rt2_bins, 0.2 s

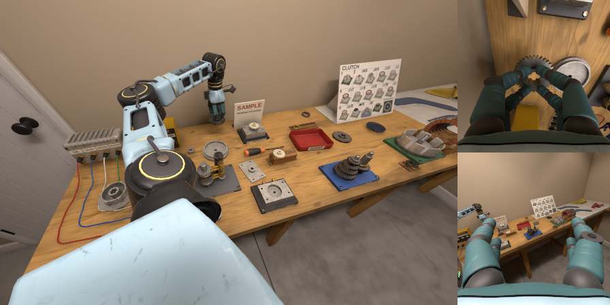R 335 -337 1349, 67 74 -7, 73 -68 -9, 112, tips 19 -66 131, 19 66 131, -19 66 131, -19 -66 131. L 368 636 999, 0 1 -100, -16 -99 -1, 5, tips 20 10 130, 19 -11 130, -19 -13 130, -19 13 130. Base. Head 59 46. Camera 94 71 1395, 36 60 -72, 86 -51 0

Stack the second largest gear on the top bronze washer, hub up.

0 128 128 128 128 128 128 0 128 128 128 128 128 128 128 128 128 128 128 128 125 96 147 127 128 124 255 128 128 128 128 128 128 128 128 128 128 128 128 128 128 128 128 128
